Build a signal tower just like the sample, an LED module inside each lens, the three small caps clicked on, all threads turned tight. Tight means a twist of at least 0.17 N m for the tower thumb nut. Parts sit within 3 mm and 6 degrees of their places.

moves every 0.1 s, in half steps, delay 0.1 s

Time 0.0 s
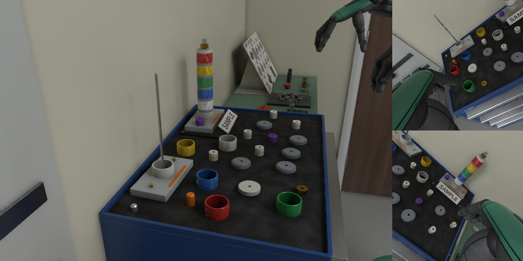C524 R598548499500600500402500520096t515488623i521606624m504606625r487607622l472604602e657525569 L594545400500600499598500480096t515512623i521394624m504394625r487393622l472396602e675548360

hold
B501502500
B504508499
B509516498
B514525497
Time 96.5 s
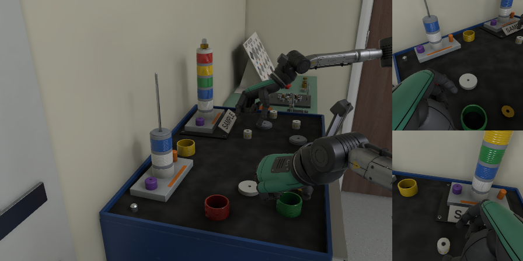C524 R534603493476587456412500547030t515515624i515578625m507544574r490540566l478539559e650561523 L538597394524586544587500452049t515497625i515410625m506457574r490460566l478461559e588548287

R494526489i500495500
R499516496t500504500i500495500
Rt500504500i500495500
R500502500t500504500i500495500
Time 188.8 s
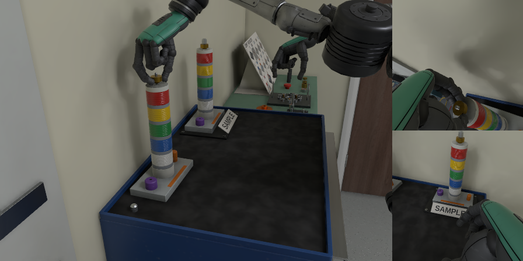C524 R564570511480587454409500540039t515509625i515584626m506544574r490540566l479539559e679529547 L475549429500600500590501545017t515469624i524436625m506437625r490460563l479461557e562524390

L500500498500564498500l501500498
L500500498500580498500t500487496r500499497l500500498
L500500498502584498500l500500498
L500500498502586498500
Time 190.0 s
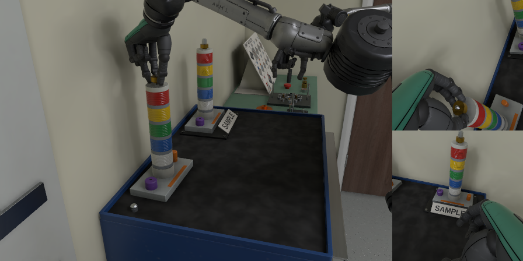C524 R564570512479587454409500540039t515509625i515584626m506544574r490540566l479539559e679530547 L475548429500600500558500419017t516469624i524437625m505438625r490458556l478459551e559527376

L502500498500494500500t499491498i499504499m501506498r500499500
L502500498500488500500t500498500i500501500m500501500r500499500
L502502498500478500500t500501500i500499500m500499500r500501500
L502502498500466500500t500501500i500499500r500501500e496512472
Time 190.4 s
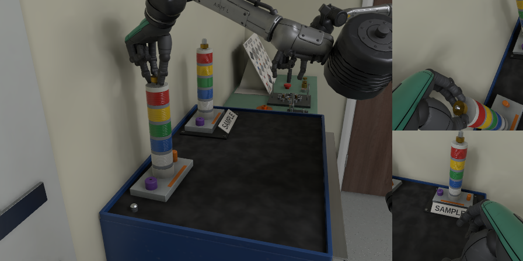C524 R564570511480587454409500540039t515509625i515584626m506544574r490540566l479539559e679530547 L475548429500600500563500422019t515470624i524436625m505436626r490457556l478459551e559528375

L500500498500446500500t500502500i500498500m500499500
L500498500500426500500t500502500i500497500m500499500
L500498500502416500500t500505500i500495500m500495499r500501502l500501501
L500498502502414502500r500503503l501503503e500486516
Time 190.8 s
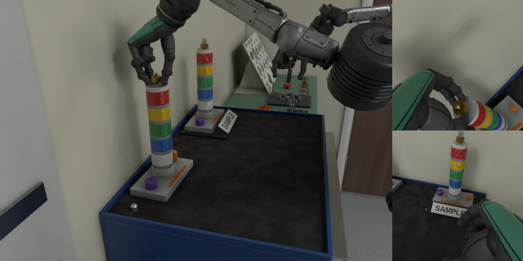C524 R564570511480587454409500540039t515509625i515584626m506544574r490540566l479539559e679530547 L475549428500600500594500465025t515473624i524432625m505433626r490459557l478459551e559530370

L501498504500414502500i500499500r500501506l501502505
L501498504498414502500m501499500r500500504
L501496504500418500500t500501500r500500503l500500503
L503498504500422500500r500500502
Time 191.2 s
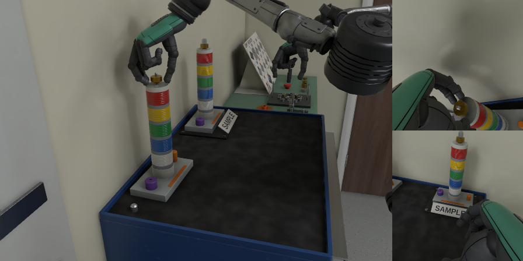C524 R564570511479587454409500540039t515509625i515584626m506544574r490540566l479539559e679530547 L475549429500600500598500521030t515475624i524430625m506430625r490460562l479461556e559527377

L502498502498448500500r500500502l500500502
L502498502498480500500r500500502
L502500498r500500502l501500502
hold
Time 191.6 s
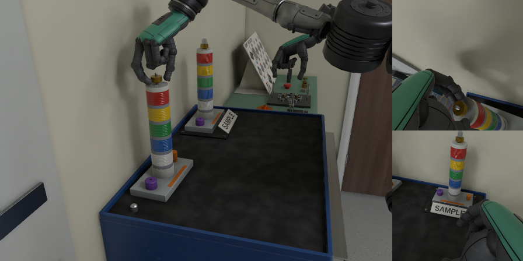C524 R564570512479587454409500540039t515509625i515584626m506544574r490540566l479539559e679530547 L475548429500600500587500550031t515476624i524431625m506430625r490460564l478461558e563523391

Lr500500501l500500501
hold
hold
L503498504
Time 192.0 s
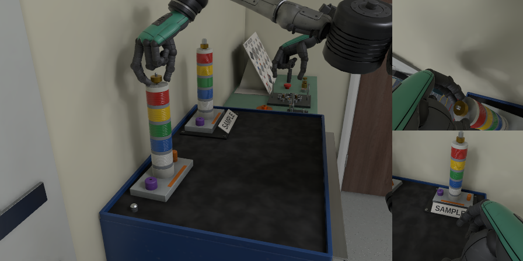C524 R564570511480587454409500540039t515509625i515584626m506544574r490540566l479539559e679530547 L475549429500600500587500550031t515476624i524431625m506430625r490460566l479461560e563523391

L503498504
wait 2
Lt500499500i500502500m500502500
Lt500495500i500505500m500505500
L500500500500502500500m500505500
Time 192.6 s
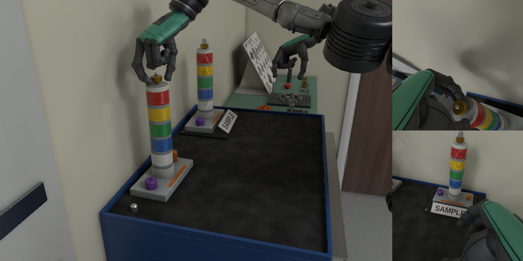C524 R564570511479587454409500540039t515509625i515584626m506544574r490540566l479539559e679530547 L475548430500600500587500549030t515476624i524431625m506430625r490460566l479461560e563523392

L500500500500504500500t500496500i500505500m500505500
Lt500496500i499501500m500499500
L502500502500502500500t500496500m500499500
Lt500497499i499503499m500503499
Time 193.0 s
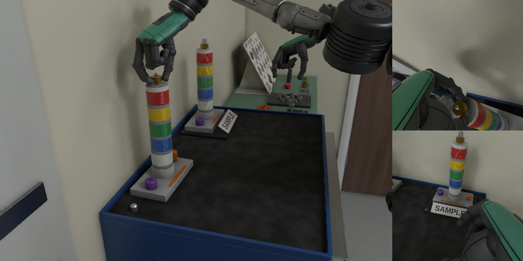C524 R564570511480587454409500540039t515509625i515584626m506544574r490540566l479539559e679530547 L475548429500600500588500548021t515471624i524435626m506434626r490460566l479461560e563523391

Lt501491497i499507498m500508498r500499498l501499498
L500500500t502486495i499511497m499510496r500500497
Ll501500497
L502498500500508500500t501486496m500509497r500500497l500500497
L502498500500524500500
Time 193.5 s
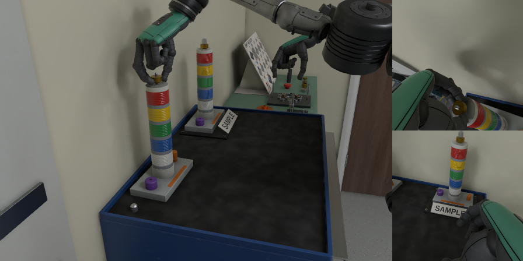C524 R564570511480587454409500540039t515509625i515584626m506544574r490540566l479539559e679530547 L475549429500600500588500548017t515468624i524437625m506436625r491460563l479461557e562523391

L500498500500544500500r500500497l500500498e484510440
L500498500500568498500r499500497l500499498
L502498498500568498500
L500498498502550500500t502485495r500499498l500499498
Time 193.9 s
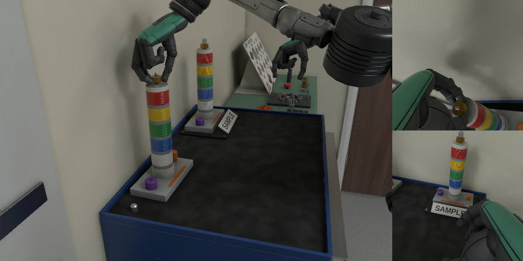C524 R564570511479587454409500540039t515509625i515584626m506544574r490540566l479539559e679530547 L475548429500600499600500510017t515468624i524437625m506436625r490460559l479460554e559527376

L500498500502534500500
L500500500500528500500
L500500500500528500500m499507497r500499499l500499498
L500498500500528500500
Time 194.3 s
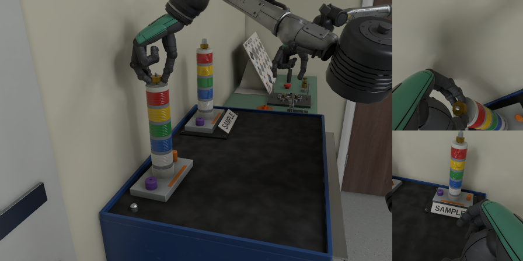C524 R564570511479587454409500540039t515509625i515584626m506544574r490540566l479539559e679530547 L475548429500600500599500483017t515469624i524437625m506436625r490459558l478459552e559529371

L500500500500540500500
L502500500500564498500t501485495r499499499
L502500498500580498500
L500500498500584498500
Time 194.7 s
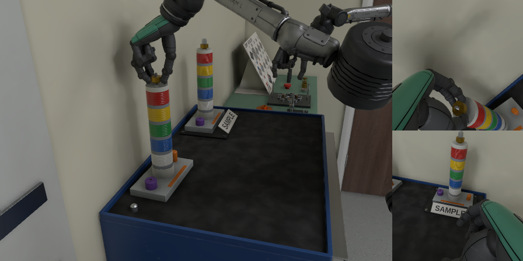C524 R564570511479587454409500540039t515509625i515584626m506544574r490540566l479539559e679530547 L475548429500600500589500454017t516468624i524437625m505436625r490458557l478458551e559530370

L500500500500566498500
L502500500500534500500
hold
hold
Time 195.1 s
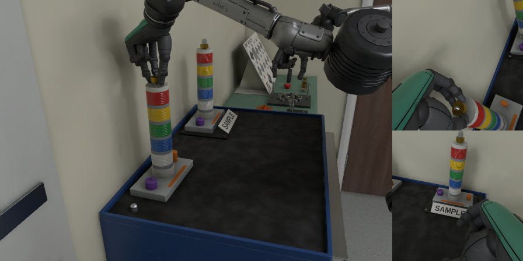C524 R564570511479587454409500540039t515509625i515584626m506544574r490540566l479539559e679530547 L475548429500600500559500419017t515469624i524437625m505436625r490458556l478458551e559526376

L500500500500494500500t500488496i499506498m501505498
L500500500500488500500t500495499i500502500m500502500
L500500500500478500500t500501500i500499500m500499500
L500500500500468500500i500499500
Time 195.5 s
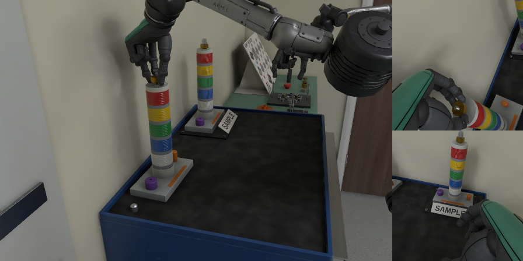C524 R564570511479587454409500540039t515509625i515584626m506544574r490540566l479539559e679530547 L475548429500600500562500421018t515469624i524437625m506436625r490458556l478458551e559527375

L500500500500446502500t501501500i500498500m500498500e496510468
L500498500500426502500t501502500i500497500m500498500
L502498500500416502500t501504500i500495500m500496500r500500501l500500501
L500498502502414502500t500504500r500500503l500501504
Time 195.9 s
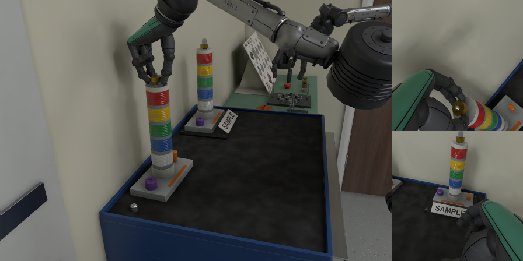C524 R564570511480587454409500540039t515509625i515584626m506544574r490540566l479539559e679530547 L475548429500600500591500458023t515472624i524434625m506433625r490458556l478458551e559529370

L501498504500414500500t500503500r500501503l501503504
L501498504500416500500r500502506l500501504e506470562
L501498504500418502500l500500502
L500498502498422500500m501499500r500500504l500500502
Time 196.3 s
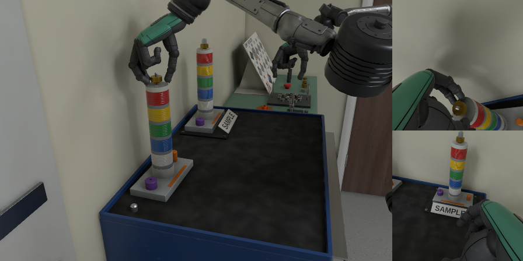C524 R564570511479587454409500540039t515509625i515584626m506544574r490540566l479539559e679530547 L475549429500600501599500513030t515475624i524431625m506431625r490459560l478460555e559526377

L502500502498448500500r500500502
L504498501498478500500t500501500r500500502l501500502
Lr500500502
Ll501500502
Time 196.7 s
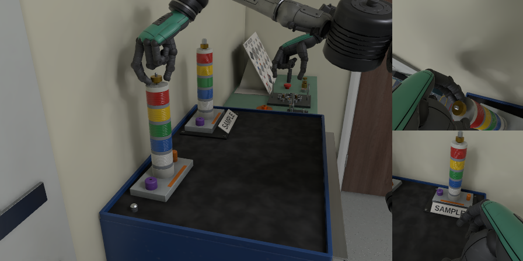C524 R564570512480587454409500540039t515509625i515584626m506544574r490540566l479539559e679530547 L475548430499600500587500550031t515476624i524431625m507430625r490460565l478460557e563522392

hold
hold
Lt500496500i499505500m500504500
L502500502m500505500
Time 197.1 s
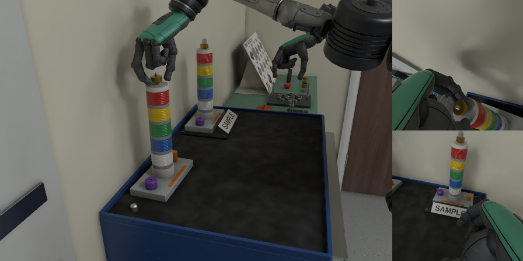C524 R564570511480587454409500540039t515509625i515584626m506544574r490540566l479539559e679530547 L475548429500600500587500550031t515476624i524431625m507430625r490459566l479460559e563522392

L502500500500502500500t500496500i500505500m500505500
L502500500502504500500t500497501i500501500m499500500
L502500500t500497501
Lt500496500m500499500
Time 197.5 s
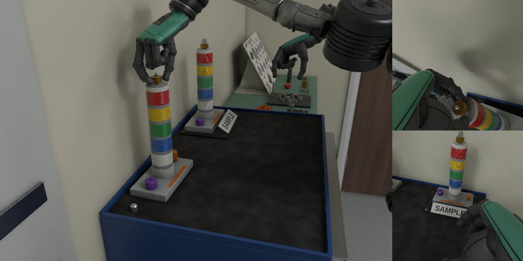C524 R564570511480587454409500540039t515509625i515584626m506544574r490540566l479539559e679530547 L475548430500600500587500549023t515472624i524434626m506433626r490459566l479460559e563522391

Lt500497499i500504499m500504499
Lt500492497i499507498m500507498r500500497l500500498
Lt501491497i499508498m500508498
Lt501490497i499508498r500500497l501500497
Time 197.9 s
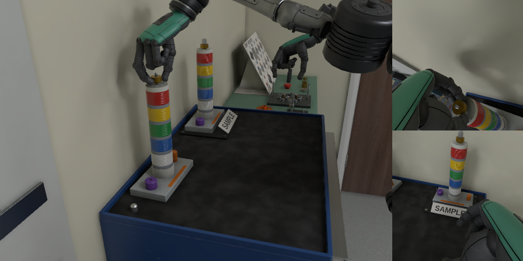C524 R564570511480587454409500540039t515509625i515584626m506544574r490540566l479539559e679530547 L475549430500600500588500548019t515468624i524435625m506433625r490459565l479460559e563522391

L502498500500508500500t501487496i499508498m500508497r500500497
L502498500500524500500i498508498l501499498
L500498500500544500500r500500497l500500498
L500498498500568500500l500500498
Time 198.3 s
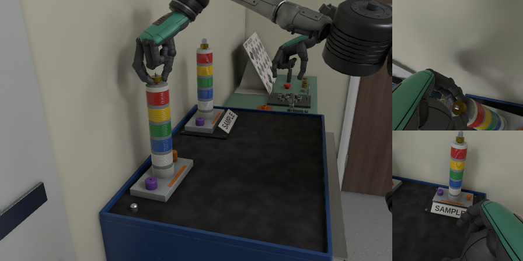C524 R564570512480587454409500540039t515509625i515584626m506544574r490540566l479539559e679530547 L475549430500600500593500537017t516468624i524436625m506434625r490460561l479460555e560524383

L502498498500570500500t500486495r500499497l500500498
L500498498500550500500
L500498498500534498500r500499497l500499498
L500498498500528498500
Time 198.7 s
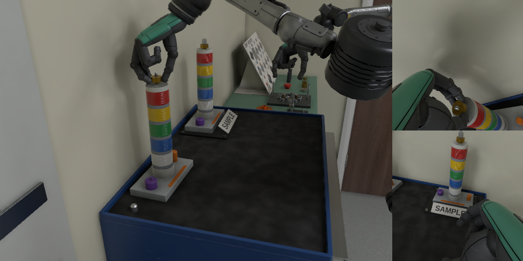C524 R564570511479587454409500540039t515509625i515584626m506544574r490540566l479539559e679530547 L475549429499600500600501497017t516468624i523437625m506435625r490459558l479460553e559528374

L500498500500528500500e500498482
L500498498502528500500r500499499l500499499
L500500498502542500500
L500500498500564498500
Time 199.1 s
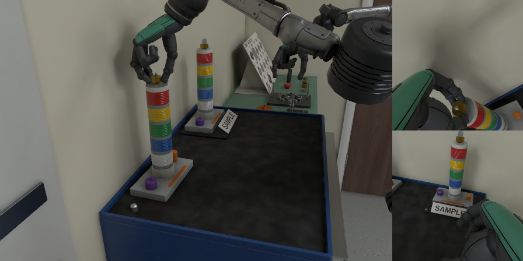C524 R564570511479587454409500540039t515509625i515584626m506544574r490540566l479539559e679530547 L475548429500600500597500476017t516468624i523437625m506435625r490458556l478459551e559528370

L497500496500578498500
L497500496500580498500
L497500496500568500500
L500500498500536500500
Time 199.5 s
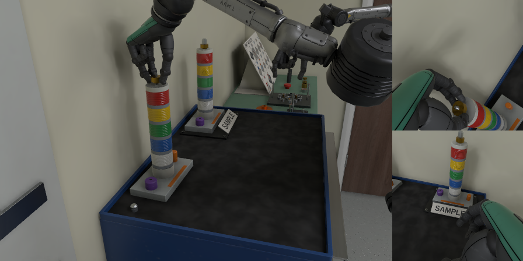C524 R564570511479587454409500540039t515509625i515584626m506544574r490540566l479539559e679530547 L475548429500600500571500429017t516468624i523437625m506436625r490458556l478458551e559528372

L500500498500510500500
hold
Lt498486496i499507498r499499500
L500500498500498500500t499491498i500504499m500504499r500499500
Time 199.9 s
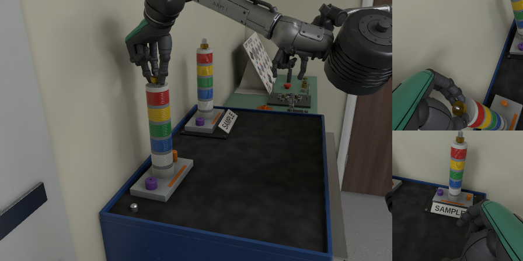C524 R564570511479587454409500540039t515509625i515584626m506544574r490540566l479539559e679530547 L475548429500600500558500419017t517468624i523437625m506436625r490458556l478458551e559526376

L500500498500492500500t500499500i500501500m500501500r501500500
L500500498500486500500t500501500i500499500m500499500r500501500
L500500500500476500500t500501500i499498500m500499500
L500500500500462500500t500502500i499498500m500498500
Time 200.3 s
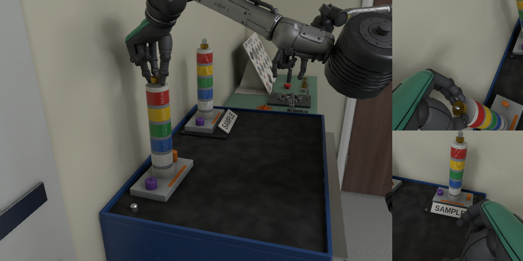C524 R564570512479587454409500540039t515509625i515584626m506544574r490540566l479539559e679530547 L475548429500600500563500422020t516470624i524436626m506434625r491458556l478458551e559528374

L500500500500440500500t500502500i500498500m500498500
L500500502500422500500t500503500i500497500m500497500e502498484
L501498504500416502500
L503496504500414502500t500502500i500497500r500500502l500501501
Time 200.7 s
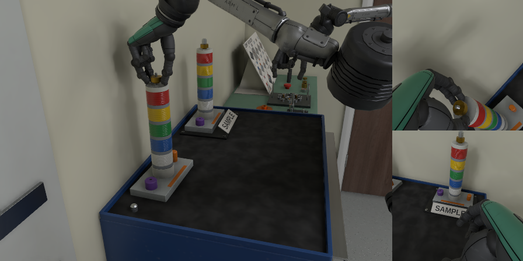C524 R564570511480587454409500540039t515509625i515584626m506544574r490540566l479539559e679530547 L475549429500600500589500455025t516472624i524433626m506432625r490458556l478458551e559529369

L503500504502414500500t500502500r500501504l500502504
L501498504500416500500t499502500l501503504
L501500504498418500500r500501506l501501505
L503498504498428502500
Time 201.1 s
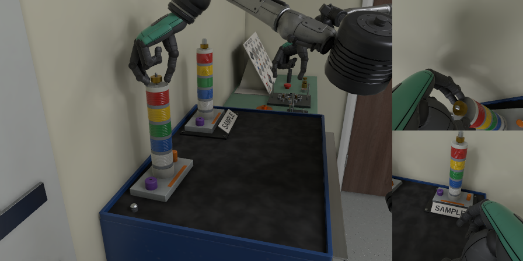C524 R564570511480587454409500540039t515509625i515584626m506544574r490540566l479539559e679530547 L475549429500600501598500518030t516475624i524430626m506431625r490459560l478460554e559526379

L504498501500458500500t500501500r500500504l500500503
L504498499500486500500r500500502
Lr500500502l500500502
hold
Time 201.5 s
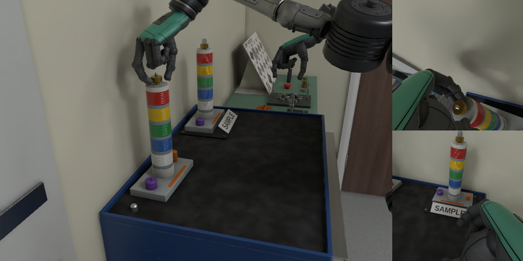C524 R564570512479587454409500540039t515509625i515584626m506544574r490540566l479539559e679530547 L475548430500600500587500550031t515476624i524430626m506431625r490460565l478461558e563522391

hold
L500500502i500501500m500501500
L501500504t500496500i500506500m500505500
Lm500505500
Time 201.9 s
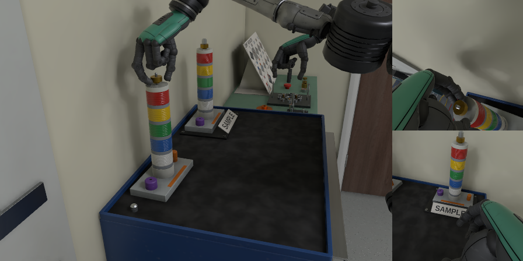C524 R564570511479587454409500540039t515509625i515584626m506544574r490540566l479539559e679530547 L475549430500600500587500550030t515476624i524431626m506431625r490460566l478461559e563522392

L500498500500502500500t500496500i500506500m500502500
L500498500500504500500t500496500i500501499m500500499
Lt500496500
Lt500499500i500502499m500501499
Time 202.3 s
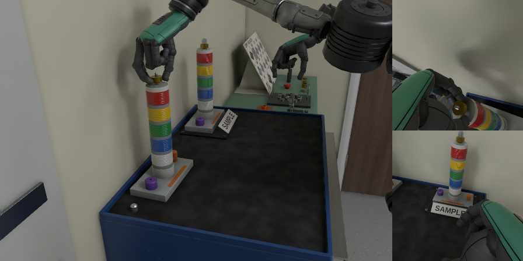C524 R564570511480587454409500540039t515509625i515584626m506544574r490540566l479539559e679530547 L475548430500600500588500548021t515470624i524435625m506433625r490460566l478461559e563523391

Lt500497499i500505499m500504499r500500499
Lt500492498i499507499m500506499r500500497l501500498
L500500500500504500500t501487496i499509498m500508498
L502500502500516500500t501486495m500508497r500500497l501499497
L502500500500532498500r500500497
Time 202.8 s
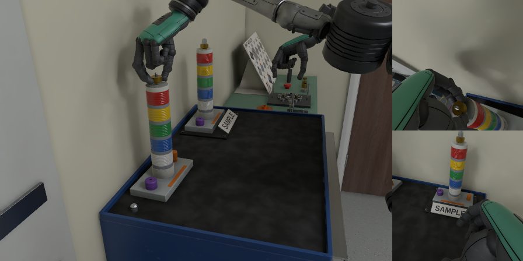C524 R564570511480587454409500540039t515509625i515584626m506544574r490540566l479539559e679530547 L475548430499600500589501546017t515468624i524437625m506435625r490460563l479461557e562523389

L500500498500556498500t501490497m500506498r500500497l500500498e484512428
L500500498500572500500t501492498i498506498m500505498r500500497l500500498
L502498498502560500500t501491497r500500497l500500498
L500498500502540498500t501488497i499506498m500506498l500499498
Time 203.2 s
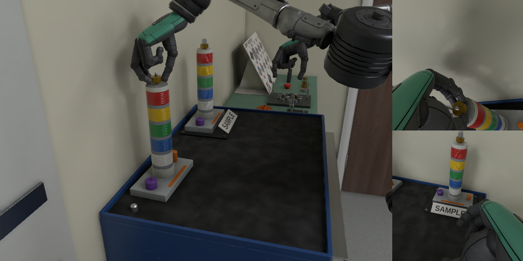C524 R564570511479587454409500540039t515509625i515584626m506544574r490540566l479539559e679530547 L475548429499600500600501505017t516469624i524437625m506435625r490460560l479460554e559527374

L500500500500530500500t500487496i499508498r500499498l500499498
L500500500500530500500t500489497i499506498m500505498r500499498l500499498
L500500500500530500500t500491497i499505499m500503499l500499498
L500500498502532500500r499499499
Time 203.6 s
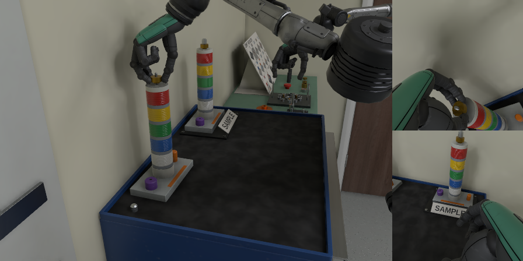C524 R564570511479587454409500540039t515509625i515584626m506544574r490540566l479539559e679530547 L475548429500600500599500483017t516469624i524438625m506436625r490459557l478459552e559528372

L500500498500552498500
L500500498500574498500r500499499
L500500498500580498500t500490497m500504498r500499499
L499500496500578498500t500487496i499507498m500506498
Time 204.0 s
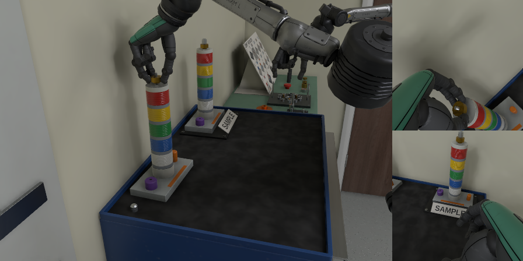C524 R564570511479587454409500540039t515509625i515584626m506544574r490540566l479539559e679530547 L475548429500600500585500447018t516469624i524438625m506436625r490458556l478458551e559529370

L500500498500552500500t500486496
L500500498500520502500i498508497
L500500498t500487496i498507498m500505498r500499500
Lt499491498i499505499m500503499
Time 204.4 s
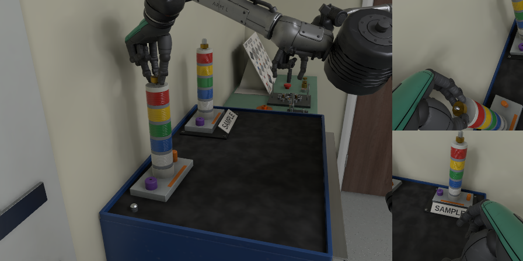C524 R564570512479587454409500540039t515509625i515584626m506544574r490540566l479539559e679530547 L475548429500600501559501419017t516469624i524438625m506436625r490457556l478458551e559526376

hold
hold
L500500498500494500500t499494498i499503499m500502499
L500502498500488500500t500499500i500501500m500501500
